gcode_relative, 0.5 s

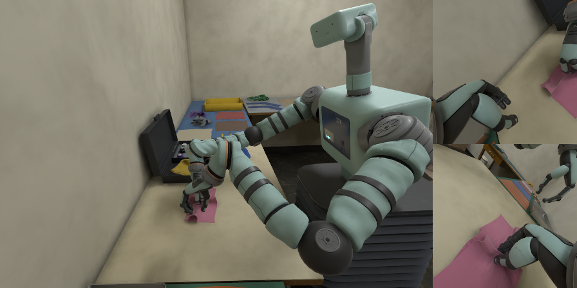R 583 -20 14, 0 0 -100, 0 100 0, 0, tips 13 29 105, 18 41 105, 3 42 104. L 574 162 122, 0 0 -100, -100 0 0, 22, tips 13 -22 104, 18 -56 105, 3 -57 106. Base. Camera 493 706 548, 2 -93 -38, -100 -1 -4

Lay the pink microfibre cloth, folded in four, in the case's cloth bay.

T1 G91 G1 X-0.5 Y-0.7 Z13.9
